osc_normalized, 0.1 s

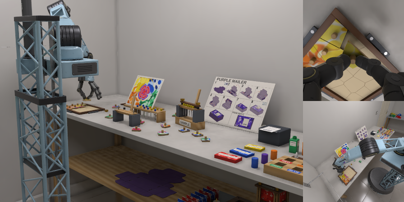R 509 641 84, -1 -1 -100, 71 -70 0, 7, tips 0 -17 176, 30 95 176, 0 13 178, -30 96 176. Camera -823 -1824 583, 61 77 -19, 79 -62 0

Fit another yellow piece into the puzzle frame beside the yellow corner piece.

[0.001, 0.010, -0.055, -0.010, -0.005, -0.004, 1.00, 0.000, 0.000, 0.000, 0.000, 0.000, 0.000, 0.000, 0.000, 0.000, 0.000, 0.000, 0.000]
